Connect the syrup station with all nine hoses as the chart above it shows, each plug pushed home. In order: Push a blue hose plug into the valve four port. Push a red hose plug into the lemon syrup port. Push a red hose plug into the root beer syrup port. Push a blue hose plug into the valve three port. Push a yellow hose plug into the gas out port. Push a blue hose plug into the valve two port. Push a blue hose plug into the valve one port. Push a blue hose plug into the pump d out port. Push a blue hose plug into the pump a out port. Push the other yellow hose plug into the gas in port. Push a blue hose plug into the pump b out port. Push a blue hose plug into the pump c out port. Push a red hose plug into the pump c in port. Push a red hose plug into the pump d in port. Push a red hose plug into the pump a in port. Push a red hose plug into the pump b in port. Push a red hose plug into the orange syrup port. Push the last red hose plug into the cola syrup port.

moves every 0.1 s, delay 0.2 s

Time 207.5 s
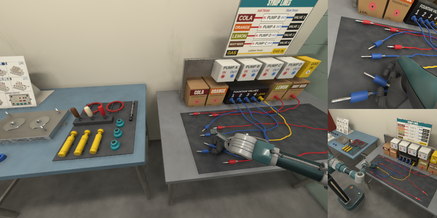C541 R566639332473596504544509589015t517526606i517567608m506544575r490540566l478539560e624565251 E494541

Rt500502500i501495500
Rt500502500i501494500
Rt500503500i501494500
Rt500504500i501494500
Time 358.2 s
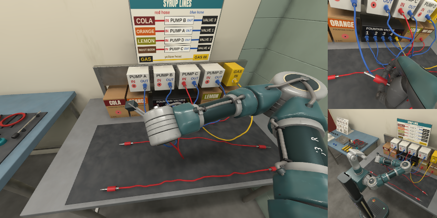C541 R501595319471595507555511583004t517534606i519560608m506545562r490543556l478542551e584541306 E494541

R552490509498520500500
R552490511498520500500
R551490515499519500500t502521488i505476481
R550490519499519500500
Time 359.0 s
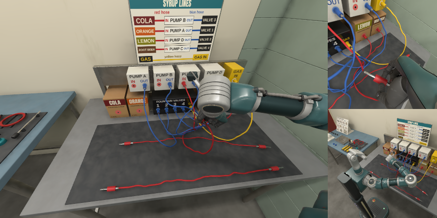C541 R544586333475595518590516541004t518534606i518559608m506545562r490543556l478542551e609542283 E494541

R535493541500513500500
R532494543500512500500
R525496545500511500500
R518497546500508499500e484494519
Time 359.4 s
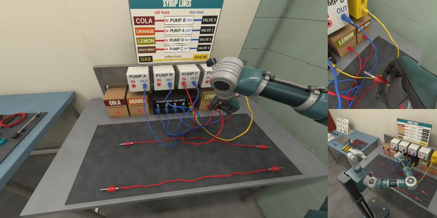C541 R560583349478595521596517521004t518534606i518559608m506545562r490543556l478542551e609543283 E494541

R508499544500505499500e481493521
R500500540e479495522
R496502532
R495502523
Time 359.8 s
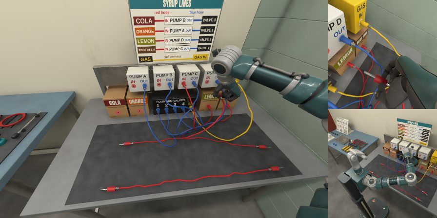C541 R567582370481596521598518510004t518534606i518559608m506545562r490543556l478542551e602541292 E494541

R496501512
hold
hold
R499500499501500500500
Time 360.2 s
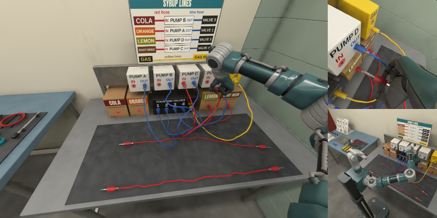C541 R567583377481596522598517510004t518534606i518559608m506545562r490543556l478542551e598541295 E494541

R499501501
R498502508500499500500
R496503517499498500500
R495503522499497499500
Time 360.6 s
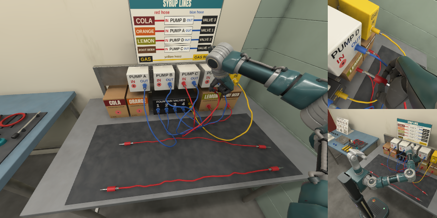C541 R567583378481596522598517511004t518534606i518559608m506545562r490543556l478542551e597542296 E494541

R496503522
R498502517500499500500
R498501513
R498499507
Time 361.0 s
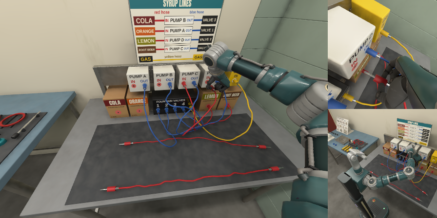C541 R565585386481596520598517513004t518534606i518559608m506545562r490543556l478542551e591542301 E494541

hold
hold
hold
hold
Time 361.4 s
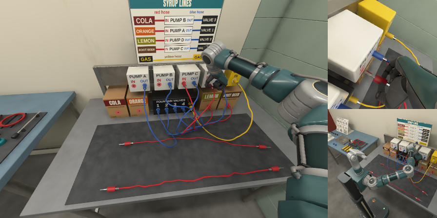C541 R565584389480596520598517514004t518534606i518559608m506545562r490543556l478542551e589542302 E494541

hold
Ri505476480
R499501499
R499501501
R499501502
R498501503
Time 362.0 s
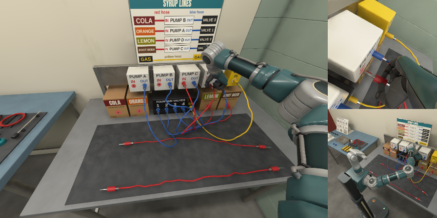C541 R565585389480596521598517514004t518533606i519559608m506545562r490543556l478542551e589542303 E494541

R498500504
R499500504
R499500504
R498500504
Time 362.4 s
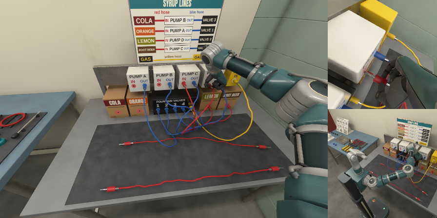C541 R565585392480596521598517514004t518533606i519559608m506545562r490543556l478542551e587542304 E494541

R498500504e494496503
R498500504
R499500499
hold
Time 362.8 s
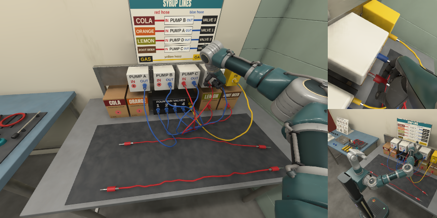C541 R565585393480596520598517513004t518533606i519559608m506545562r490543556l478542551e585541305 E494541

R500500498
hold
hold
Rt501520489
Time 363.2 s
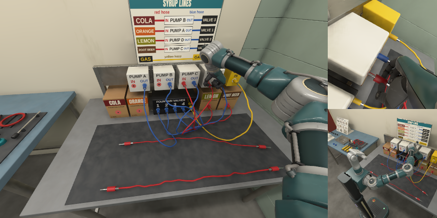C541 R565585393480596521598517513004t518533606i519559608m506545562r490543556l478542551e586541305 E494541

hold
R500499499
R500498500
R499499502
R497499505
R496500507
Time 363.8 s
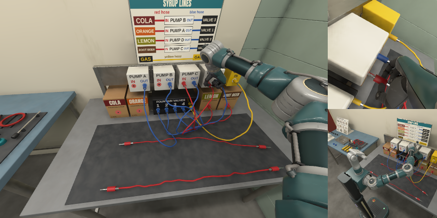C541 R565585394480596520598517513004t517533606i519559608m506545562r490543556l478542551e585541305 E494541

R496500510
R496500510500499499500
R496500511
R496501513
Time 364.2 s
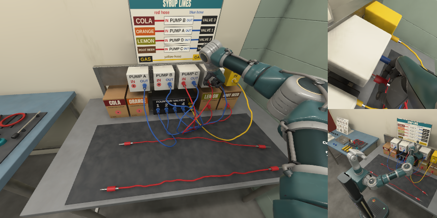C541 R564585396480596520598517513004t516533606i519559608m506545562r490543556l478542551e582542307 E494541

R496500514t506522486i505478484
R496500513
hold
hold
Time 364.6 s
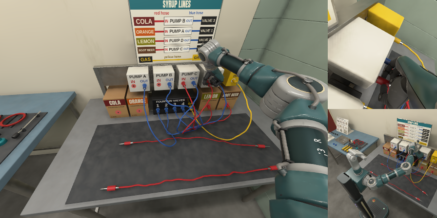C541 R564584400481596520598517513004t511534606i518560609m506545562r490543556l478542551e579542310 E494541

hold
hold
R499501498
R501501496
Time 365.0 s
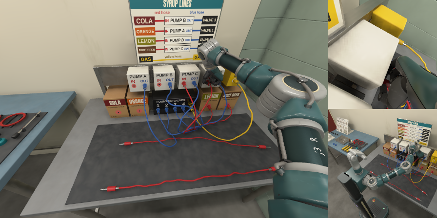C541 R564584401481596521598517513003t513534606i518560609m506545562r490543556l478542551e578542309 E494541

R501500496
hold
R500500497
hold
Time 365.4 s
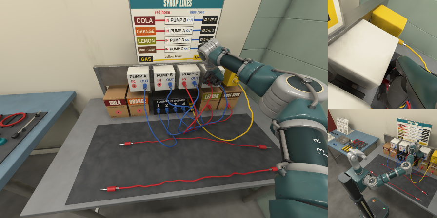C541 R564584400481596521598517514003t514534606i518560609m506545562r490543556l478542551e580542308 E494541

Rt504517490i504482488
Rt501506497i501493497
Rt500499500i500501500
hold
Rt500498500i500502500
Rt500498500i500502499
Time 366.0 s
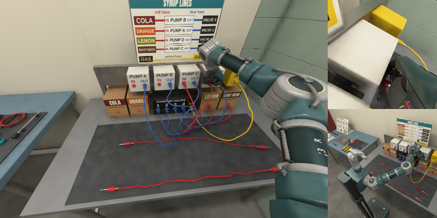C541 R564584399481596520598517514006t515532607i518561609m506545562r490543556l478542551e580542308 E494541

Rt499494500i499507499m500499502r500499501l500499501
Rt500491500i499508499m500499506r500499502l500500503
Rt501491500r500498506l500499504
Rt502497499m500500506r500499504
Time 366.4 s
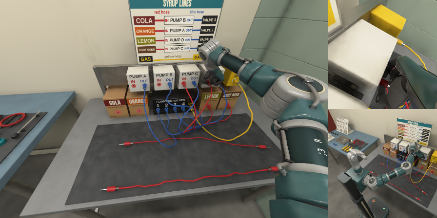C541 R565584399481596520598517514014t514526607i517566608m506544565r490542557l478541552e580542308 E494541

R500500498t502502499m500500506r500497504l501498505
R502493492r500499505l501498503
R504485483t501502500m500500503l501499503
R505482470m500500502r500501503
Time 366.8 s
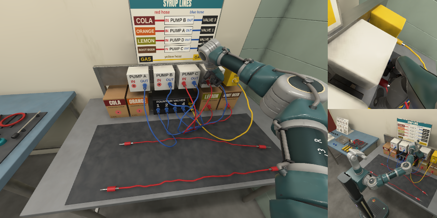C541 R565583397481596520598516514017t517524606i517570608m506544573r490540564l479539558e581541307 E494541

R504484458l500500502
R504489449i500499500r500500501l500500501e537496472
R504493444e537498469
R508496442e536503467
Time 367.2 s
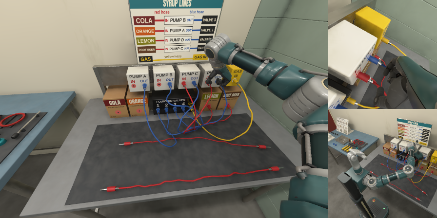C541 R568577380481596521598516514017t517525606i517569608m506544574r490540566l478539560e594539298 E494541

R514496444e535505464
R527497452498498499500e533505461
R537500460497495497500
R541506469494491494500
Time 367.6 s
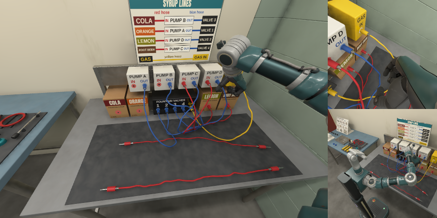C541 R576575359482596520598515516017t517525606i517569608m506544574r490540566l478539560e609541283 E494541

R539510475492488491500
R535512480492486489500
R532513482492485489500
R529514484492485489500
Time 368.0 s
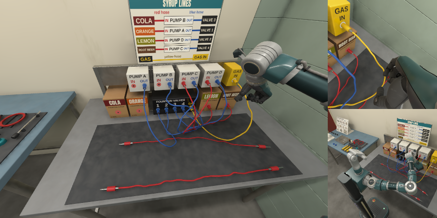C541 R591578349490599509595507530017t517525606i517569608m506544574r490540566l478539560e618545270 E494541

R527515484492485489500
R526515485493485489500
R525514486493485489500
R524515487492485489500
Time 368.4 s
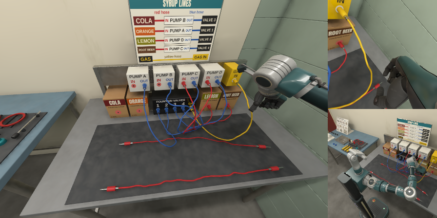C541 R604584343505600497587497550017t517525606i517569608m506544574r490540566l478539560e622550260 E494541

R522516487492485489500
R520517487493485489500
R519517488493485489500
R517518489492485489500
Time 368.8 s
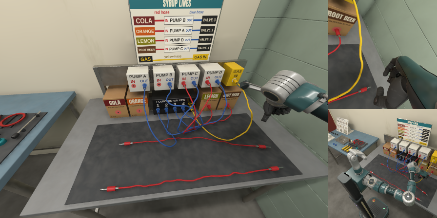C541 R615592337524596488570491571017t517525606i517569608m506544574r490540566l478539560e624553252 E494541

R515518491492485489500
R512519492493485489500
R510520492493485489500
R507521493493485489500
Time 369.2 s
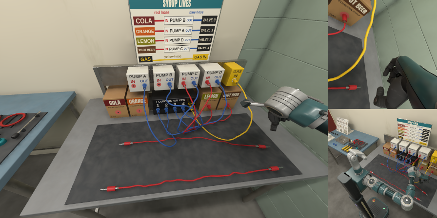C541 R622598333540590485554490584017t517525606i517569608m506544574r490540566l478539560e625556245 E494541

R505522495493485489500
R503523496493486490500
R502524496492486490500
R501527496492485489500
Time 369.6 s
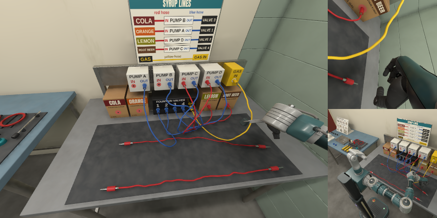C541 R625607331556581486533493594017t517525606i517569608m506544574r490540566l478539560e626557241 E494541

R501529497493485490500
R501529498496490493500
R500525498498495497500
R499515499499498499500
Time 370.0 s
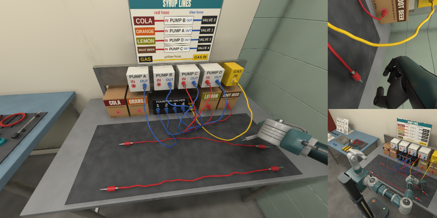C541 R627619331570571491513500599017t517525606i517569608m506544574r490540566l478539560e626557241 E494541

R499506499
hold
hold
hold
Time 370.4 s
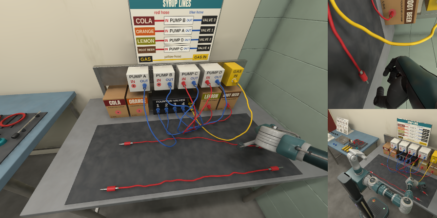C541 R627622330570571491512501599017t517525606i517569608m506544574r490540566l478539560e626557242 E494541

hold
R499499500
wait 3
R503518503503499499500
R507535506505498499500
R507542505504499499500
